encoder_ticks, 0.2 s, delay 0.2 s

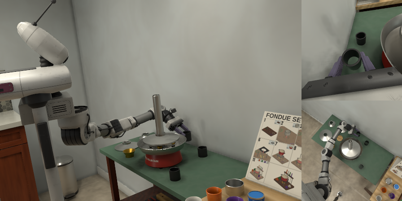R joints -56 73 63 44 68 83 79, 889 247 99, 40 -70 -58, -87 -49 -1, 51. Torso joints 566. Base. Camera 124 -1309 652, 34 92 -19, 93 -36 -11
1416,2877,2766,2551,2824,2988,2946,51,566,0,0,2048

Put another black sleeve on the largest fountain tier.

1382,2957,2735,2584,2780,3088,2896,36,566,0,0,2048
